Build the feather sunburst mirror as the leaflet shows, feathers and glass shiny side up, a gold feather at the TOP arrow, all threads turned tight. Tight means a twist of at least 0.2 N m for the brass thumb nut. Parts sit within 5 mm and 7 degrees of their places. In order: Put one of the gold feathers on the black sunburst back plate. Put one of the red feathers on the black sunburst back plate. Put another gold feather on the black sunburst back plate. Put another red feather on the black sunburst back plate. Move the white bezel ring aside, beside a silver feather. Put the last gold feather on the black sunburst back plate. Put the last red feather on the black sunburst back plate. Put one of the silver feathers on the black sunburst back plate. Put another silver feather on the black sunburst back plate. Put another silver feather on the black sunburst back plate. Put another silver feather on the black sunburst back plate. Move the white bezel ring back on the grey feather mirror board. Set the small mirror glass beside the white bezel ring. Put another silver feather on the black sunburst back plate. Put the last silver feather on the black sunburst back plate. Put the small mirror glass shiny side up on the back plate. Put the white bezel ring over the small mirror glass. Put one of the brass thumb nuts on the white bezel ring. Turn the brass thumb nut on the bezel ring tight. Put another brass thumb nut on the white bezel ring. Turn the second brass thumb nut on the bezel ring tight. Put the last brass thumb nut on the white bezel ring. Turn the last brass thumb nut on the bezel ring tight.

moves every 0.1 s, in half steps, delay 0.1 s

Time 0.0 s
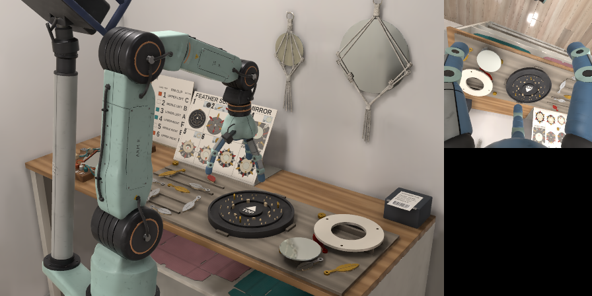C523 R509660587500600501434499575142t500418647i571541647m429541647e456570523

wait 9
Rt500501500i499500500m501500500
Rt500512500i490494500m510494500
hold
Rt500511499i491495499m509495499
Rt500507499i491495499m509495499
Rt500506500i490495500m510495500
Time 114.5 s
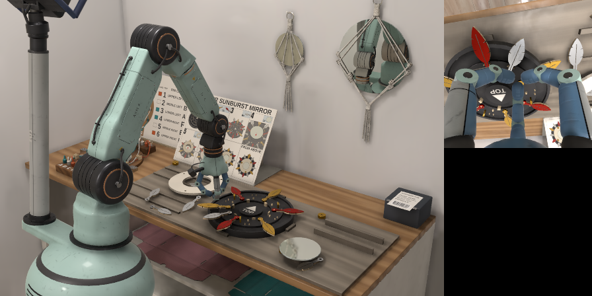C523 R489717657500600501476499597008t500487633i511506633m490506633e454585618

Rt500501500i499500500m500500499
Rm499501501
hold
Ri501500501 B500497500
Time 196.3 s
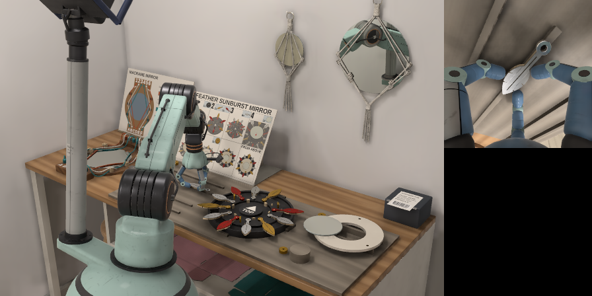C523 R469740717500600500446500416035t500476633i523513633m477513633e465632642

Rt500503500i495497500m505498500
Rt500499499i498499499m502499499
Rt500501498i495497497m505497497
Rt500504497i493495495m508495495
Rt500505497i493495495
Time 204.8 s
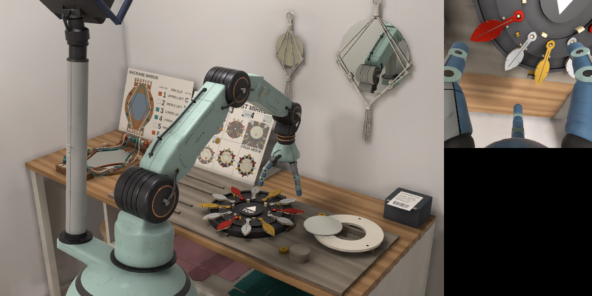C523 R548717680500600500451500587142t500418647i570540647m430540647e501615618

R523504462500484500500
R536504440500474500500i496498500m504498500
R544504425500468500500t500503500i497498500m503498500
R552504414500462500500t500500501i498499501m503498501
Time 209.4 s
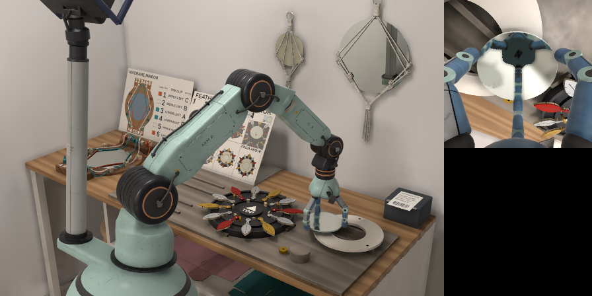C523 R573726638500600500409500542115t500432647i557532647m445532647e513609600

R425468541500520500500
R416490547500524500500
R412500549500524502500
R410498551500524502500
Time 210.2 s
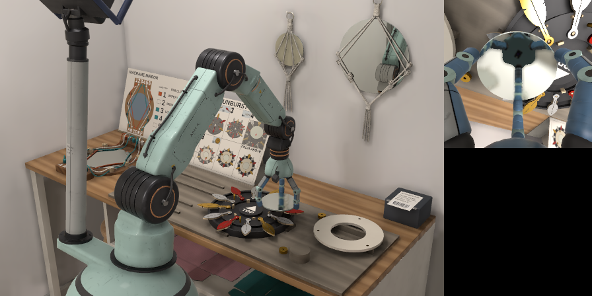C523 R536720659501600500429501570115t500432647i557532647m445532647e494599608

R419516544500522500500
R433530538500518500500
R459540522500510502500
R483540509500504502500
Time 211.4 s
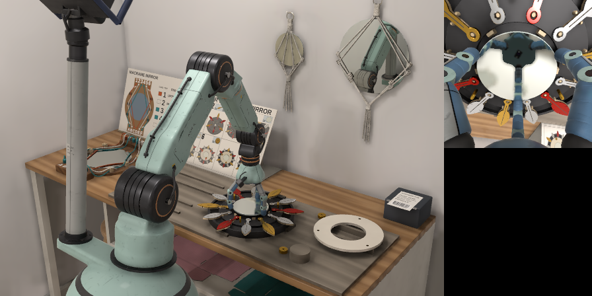C523 R519731668500600499441501581115t500432647i557532647m445532647e490604617

R500506500
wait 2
R500502500t500504501i495498501m506497501
Rt500499500i500500501m500500501
R500502500498498500500t500498500i502501500m498501500
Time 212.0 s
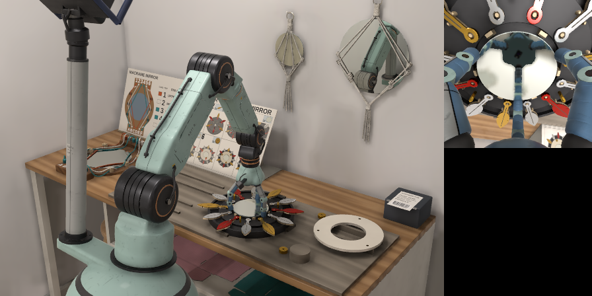C523 R519732668500600500441501581116t500432647i557532647m445532647e491604617

Rt500496500i503502500m496502500
Rt500496500i505503500m494504500
Rt500498500i506504499m493504500
Ri506505499m494504500
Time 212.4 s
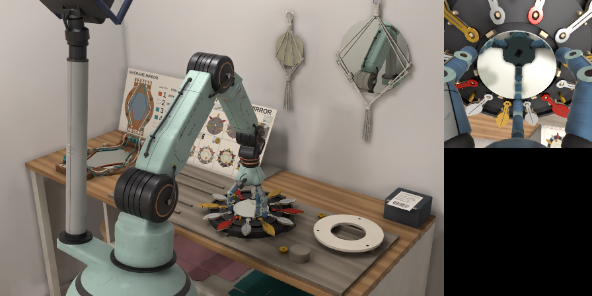C523 R519732668500600499440501580123t500428647i558533648m440534647e491605617

Ri507505498m498501500
Ri508506498m501500500
Ri509506498
Ri509507497
Ri510508497
hold
R496492501t500513500i505504499m510494500
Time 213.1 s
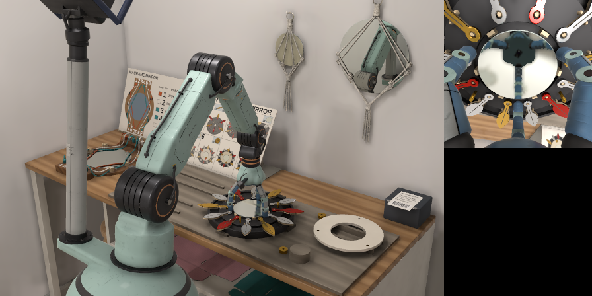C523 R519732668500600499440501580125t500428647i559533648m438536647e491605617

R498472498i503503499
R511454492i501500500m509494500
R532446481500496500500t500505500m509494500
R554456468500486500500t500503500i501500500m510494500
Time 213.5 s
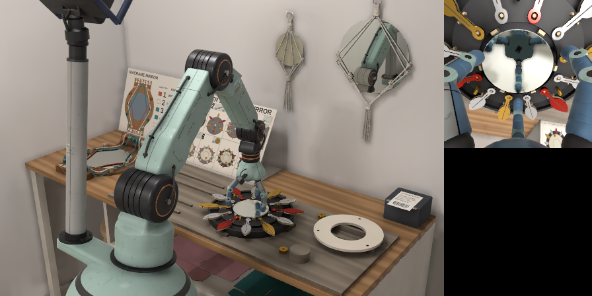C523 R520725666500600499440501580113t500440647i564537647m448530647e490600612

R575478457500474500500t500503500m510495500
R588492449500468500500t500504500m504498500
R589498447500468500500t500505500m504498500
R591500444500468500500t500505500m503498500
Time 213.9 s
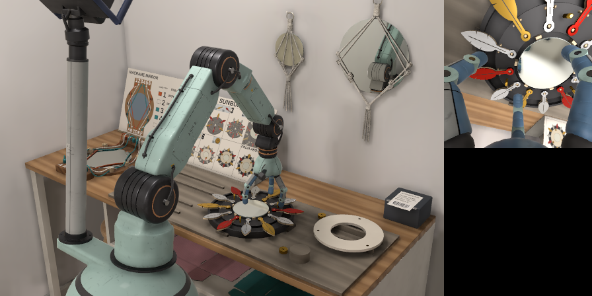C523 R537720657500600500425500566104t500445647i564537647m457525647e497599606

R589500447500470500500t500505500
R589498447500470498500t500505500
R589500447500470498500t500504500
R584506449500472500500t500504500
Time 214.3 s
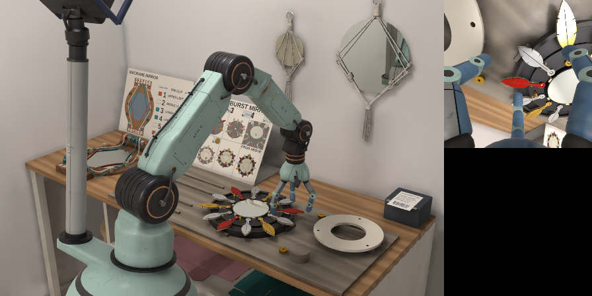C523 R557720645500600500412500547098t500451647i564537647m459523647e506603601

R571514457498476500500t500494500i496498501m504498499
R552522470500484498500t500501499i488493501m509495498
R526528484500494498500t500502500i491495500m500500499
R509526493t500504499i492495499m497501500
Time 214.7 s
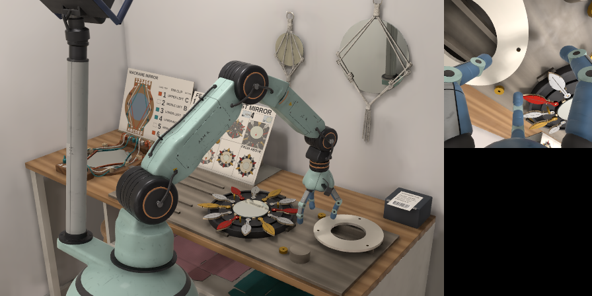C523 R571724637500600500406500533089t500450647i558533648m464521646e514608599

Rt500502500i492495499
Rt500501500i491495500
Ri490494500
Ri499500500m501500500
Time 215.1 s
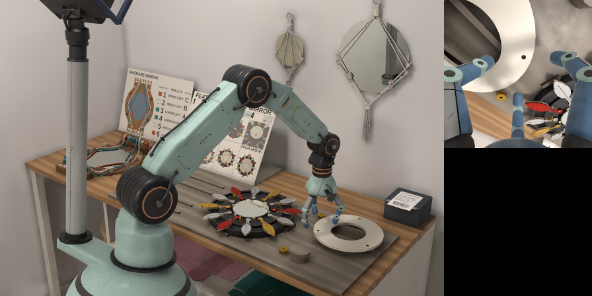C523 R572726636500600500406500533082t500454646i548528647m460522646e514609599

R500506502500498500500t500505500i496498500m506497500
R504514501t500500501i496498500m500501500
R504522501500498502500t500499500i496498500
R504526501i496497500
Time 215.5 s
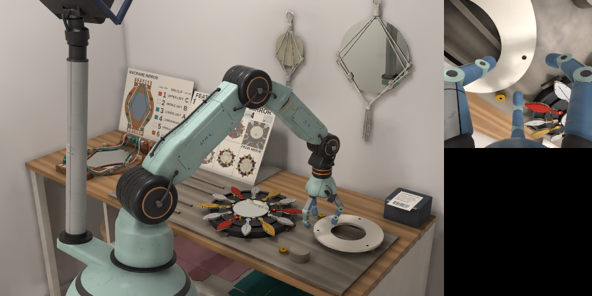C523 R572728636500600500405500532075t500456647i543525647m463522646e515611600

R502526502
R500522502i498499500
R500514502
R500506500
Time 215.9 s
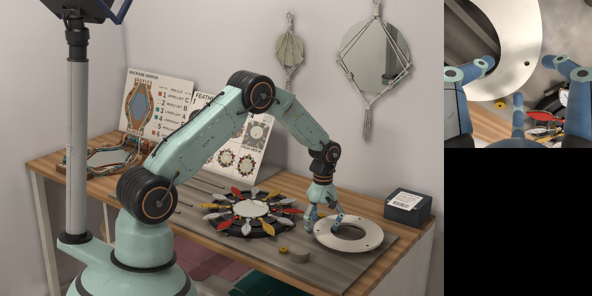C523 R573733637500600500405500532076t500454647i540523647m460523646e517614601

hold
hold
Rt500505500i496497500m504497501
hold
Rt500505500i496497500
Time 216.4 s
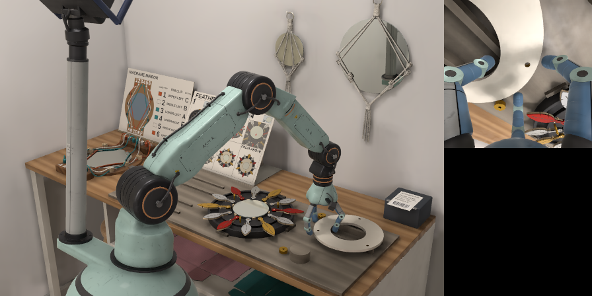C523 R573734637500600500405500532073t500456647i539522647m462522647e517614601

Rt500505500i495498500m504497500
Rt500505500i495498500m505497500
Rt500505500i495498500m505497500
Rt500499500i499499500m501500500
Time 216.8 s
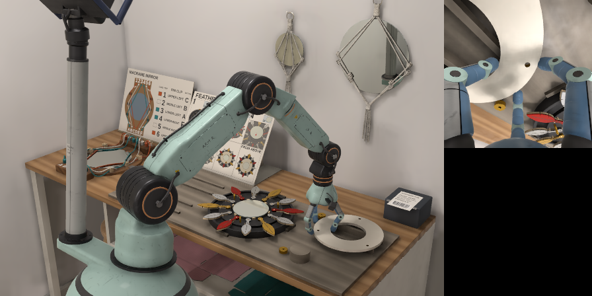C523 R573734637500600500405500532062t500461647i534520647m466520647e517614601

Rt500504499i496497499m505497499
Rt500507498i492494497m509494497
Rt500511497i489493496m512492496
hold
Rt500510498i491493498m509493497
Rt500509498
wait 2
R500476500
R496452503i492492498m508492498
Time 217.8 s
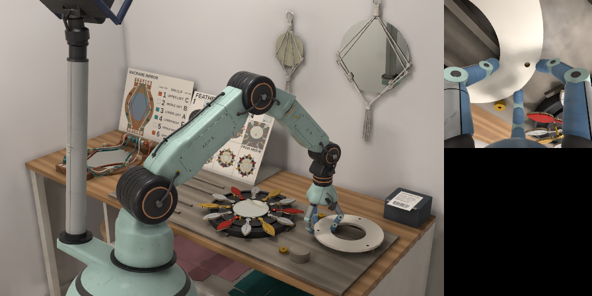C523 R572733637500600500405500532058t500461646i531519646m469519646e516613601

R480440517502502500500
R462442532500508500500
R449460542498520500500
R440484549498530500500
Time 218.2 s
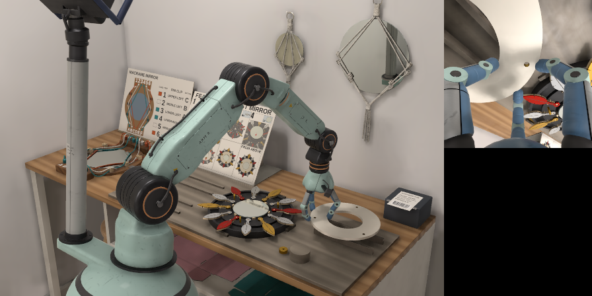C523 R567721641500600500407500536058t500461647i531518646m469518646e510605601

R434494558500534498500i493492498m507492498
R426498563500532498500
R424498564498530500500
R424500564498530500500
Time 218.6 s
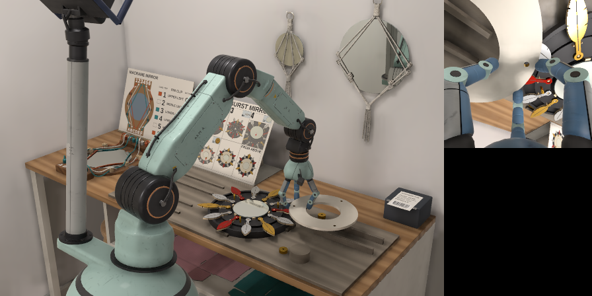C523 R551720654500600499419501558058t500460647i531518646m469518646e502603607

R424500564500532500500
R424500564500532500500
R424500562500530498500
R424500564500530498500i494493498m506492498
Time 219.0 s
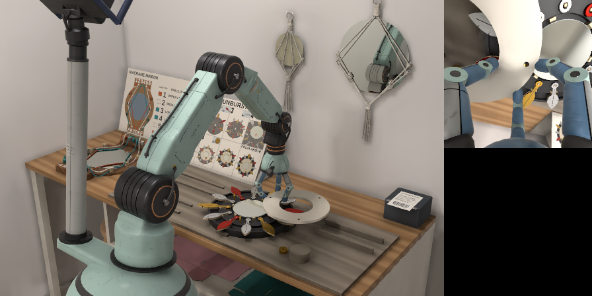C523 R535720668500600498435501576058t500460647i531518646m469518646e494604614

R424498564500532500500
R426498561500532500500
R435504554500530500500
R448510544500526500500
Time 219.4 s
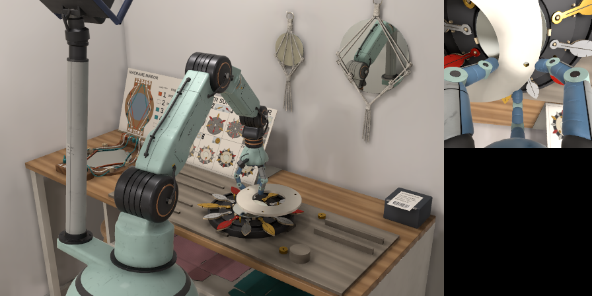C523 R518720682501600498454502589059t500460647i531518646m468517646e487606620

R464520529500516500500
R480528517i495492498m506492498
R491520507
hold
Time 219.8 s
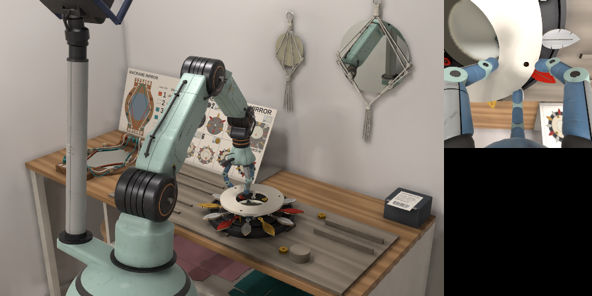C523 R511725687500600498464502593059t500460647i531518646m468517646e485610624

R500500500
hold
hold
R498506502496500499500
R496512503494498499500
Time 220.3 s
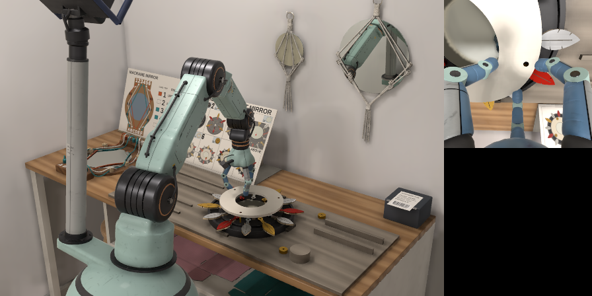C523 R511726688501600497464503593059t500460647i531517646m468517646e485610625

R498512502
R500510500
R500512500
R500512500
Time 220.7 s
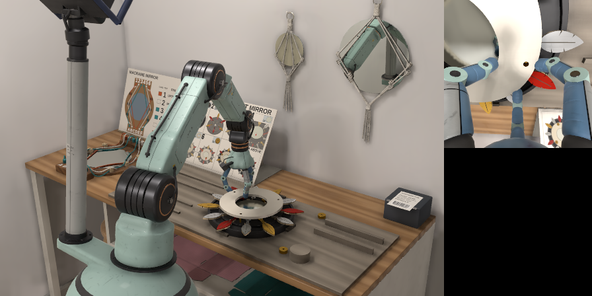C523 R510728688501600496463504593059t500460647i531517646m468517646e485612626

R500510500502500502500
R500510498
R500506498
R500502500
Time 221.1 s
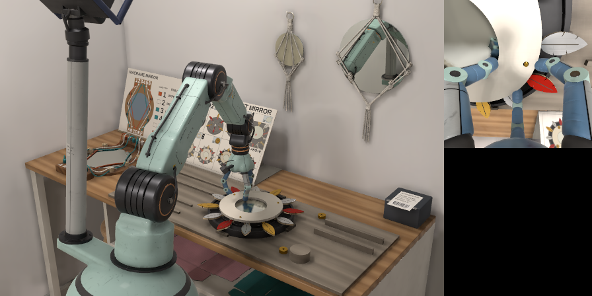C523 R510731688500600497463503593059t500460647i531517646m468517646e486613626

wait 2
Rt500509498i497494499m504494499
Rt500503500i499498500m501498500
Rt500499500i501501500m499501500
Rt500498500i502501500m498501500
hold
